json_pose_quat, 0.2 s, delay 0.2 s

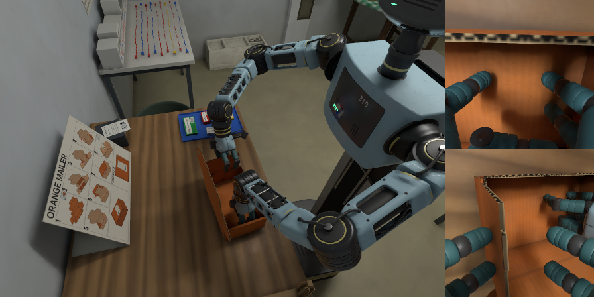R 451 -80 123, -6 41 -91, -14 90 41, 45, tips 18 -31 115, 19 30 115, -19 31 115, -19 -31 116. L 429 63 19, 1 -4 -100, -16 99 -5, 46, tips 19 28 131, 19 -34 131, -19 21 85, -19 34 132. Base. Camera 581 470 897, -13 -63 -76, -98 19 0
{"right": {"position": [0.451, -0.080, 0.123], "rotation": [0.016, 0.074, -0.975, -0.210], "gripper": 0.045, "thumb": [0.018, -0.031, 0.115], "index": [0.019, 0.030, 0.115], "middle": [-0.019, 0.031, 0.115], "ring": [-0.019, -0.031, 0.116]}, "left": {"position": [0.429, 0.063, 0.019], "rotation": [0.003, -0.081, 0.996, -0.022], "gripper": 0.046, "thumb": [0.019, 0.028, 0.131], "index": [0.019, -0.034, 0.131], "middle": [-0.019, 0.021, 0.085], "ring": [-0.019, 0.034, 0.132]}, "base": [0.000, 0.000, 0.000]}

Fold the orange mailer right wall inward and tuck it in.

{"right": {"position": [0.456, -0.158, 0.169], "rotation": [0.010, 0.075, -0.987, -0.145], "gripper": 0.075, "thumb": [0.019, -0.049, 0.133], "index": [0.019, 0.042, 0.131], "middle": [-0.019, 0.042, 0.131], "ring": [-0.019, -0.047, 0.132]}, "left": {"position": [0.429, 0.063, 0.011], "rotation": [0.001, -0.080, 0.996, -0.033], "gripper": 0.047, "thumb": [0.019, 0.029, 0.132], "middle": [-0.019, 0.021, 0.084], "ring": [-0.019, 0.034, 0.133]}}
